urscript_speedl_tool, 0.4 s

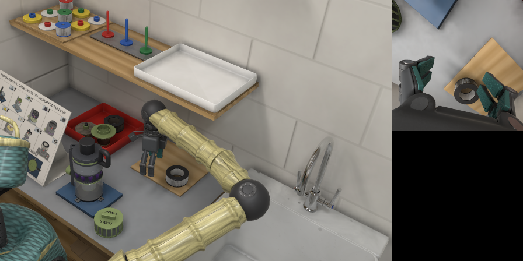R -53 1151 1367, 1 100 -1, 21 1 98, 101. Base. Camera 1261, 6 58 81, 100 -10 0

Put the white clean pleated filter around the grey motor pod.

speedl(in_tool([-0.163, 0.117, 0.085, 0.00, 0.02, 0.00]), a=5)
rq_move(13)
set_base([0.000, 0.000, 0.000])
